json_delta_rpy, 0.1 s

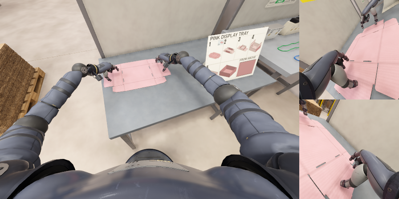R 759 -94 38, 26 19 -95, 77 55 33, 51, tips 15 1 124, 15 91 125, 6 44 74, -10 40 66, -22 39 59. L 667 237 39, 27 -19 -94, -77 55 -33, 50, tips 15 -3 124, 15 -92 126, 6 -44 74, -10 -40 66, -21 -39 60. Base. Camera 120 -2 554, 54 -1 -84, -2 -100 0

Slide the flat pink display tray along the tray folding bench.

{"right": {"position": {"x": 0.5, "y": -0.8, "z": -5.4}}, "left": {"position": {"x": -0.4, "y": -0.2, "z": -6.1}}}
